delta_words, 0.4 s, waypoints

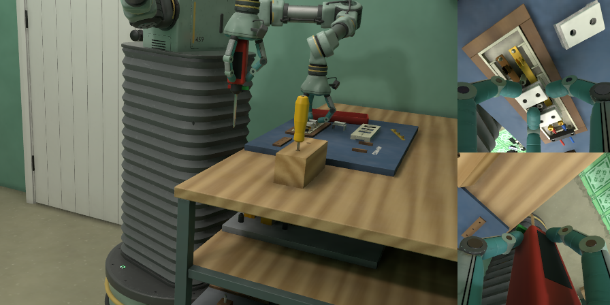R 33 162 1270, -6 100 0, -99 -6 8, 37, tips 0 -23 144, 25 12 146, -27 11 146. L 287 339 1624, 0 100 1, 91 1 -42, 34, tips 0 25 132, 21 -12 133, -22 -13 133. Base. Camera 1180, 2 27 96, 100 -6 0

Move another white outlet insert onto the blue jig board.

R up 1 close 15t500524487i464483476m539482475 L down 1 tipaway 0 close 14t500494500i495503499m505503500
